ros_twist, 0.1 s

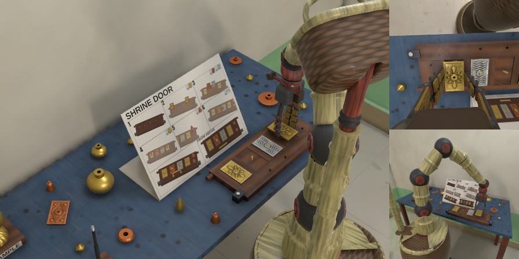R 302 -402 63, -1 4 -100, 21 98 4, 55. Base. Camera -198 1003 1422, 38 -62 -69, -85 -52 1

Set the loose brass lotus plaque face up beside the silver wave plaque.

twist: {linear: {x: -0.006, y: 0.006, z: -0.045}, angular: {x: 0.00, y: 0.00, z: 0.00}}
gripper: {position: 0.045}
cmd_vel: {linear: {x: 0.000, y: 0.000}, angular: {z: 0.00}}
